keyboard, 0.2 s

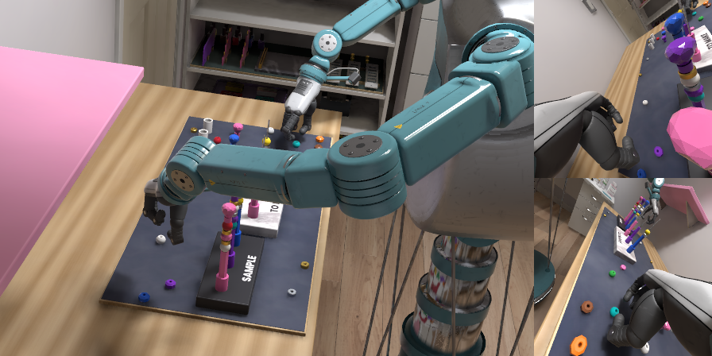R 160 909 1815, -2 100 -3, -57 -4 -82, 16, tips 17 25 106, 17 69 108, 7 44 74. L -89 828 1255, -1 100 4, 56 4 -83, 17, tips 17 -24 106, 17 -69 107, 6 -44 74. Base. Camera 939, 5 49 87, 99 -10 0

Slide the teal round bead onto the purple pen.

R> x1 L> a15 f34 s29 e3
